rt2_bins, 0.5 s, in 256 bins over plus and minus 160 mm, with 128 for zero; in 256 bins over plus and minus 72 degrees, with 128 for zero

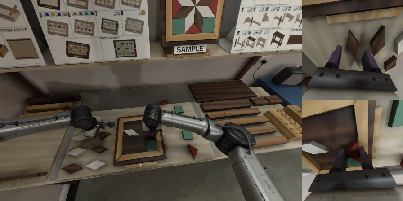R 457 22 75, 0 0 -100, 20 -98 0, 37. L 425 317 69, 0 0 -100, -100 8 0, 56. Base. Head 5 51. Camera 236 7 618, 63 6 -78, 9 -100 0

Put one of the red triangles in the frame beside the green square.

0 128 128 124 128 128 129 179 127 128 123 128 128 128 103 128 128 128 128 128
